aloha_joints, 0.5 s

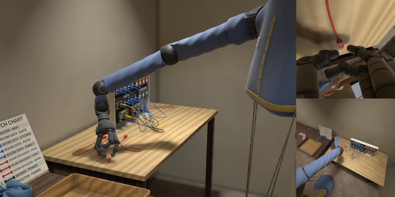R joints 65 43 -88 62 -66 30 -45, 802 -313 867, -17 61 -77, -84 32 44, 0, tips 0 -28 170, 15 13 178, -15 -25 119. Torso joints 917. Base. Camera 655 1443 1573, -3 -97 -23, -100 3 0
[1.126, 0.746, -1.541, 1.079, -1.148, 0.530, -0.781, 0.00, 0.000, -0.028, 0.170, 0.015, 0.013, 0.178, -0.015, -0.025, 0.119, 0.917, 0.000, 0.000, 0.000]

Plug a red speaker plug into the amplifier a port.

[1.108, 0.727, -1.553, 1.036, -1.133, 0.540, -0.807, 0.00, 0.000, -0.028, 0.170, 0.015, 0.013, 0.178, -0.015, -0.025, 0.119, 0.917, 0.000, 0.000, 0.000]
